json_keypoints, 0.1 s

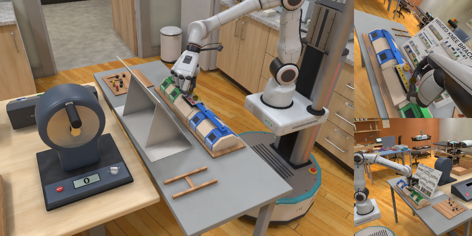R 556 -55 90, -1 1 -100, 78 62 0, 8, tips 23 45 154, 26 85 156, 9 64 89, -14 60 80, -31 60 72. Base. Camera 1108 1013 825, -34 -73 -59, -91 41 2
{"arm": {"points": [557.1, -56.0, 210.5, 545.7, -63.4, 90.4, 567.3, -46.3, 90.5], "thumb": [22.7, 45.1, 154.0], "index": [26.3, 84.6, 156.0], "middle": [9.3, 63.6, 89.3], "ring": [-14.0, 60.3, 79.7], "little": [-31.2, 59.5, 72.1]}, "base": [0.0, 0.0, 0.000]}

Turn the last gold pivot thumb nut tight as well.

{"arm": {"points": [555.6, -56.4, 209.9, 546.5, -61.1, 89.9, 564.0, -51.4, 89.9], "thumb": [26.4, 59.0, 149.1], "index": [28.3, 71.1, 149.9], "middle": [9.3, 63.7, 89.3], "ring": [-14.3, 61.5, 79.4], "little": [-30.8, 59.5, 72.0]}, "base": [0.1, 0.0, 0.000]}
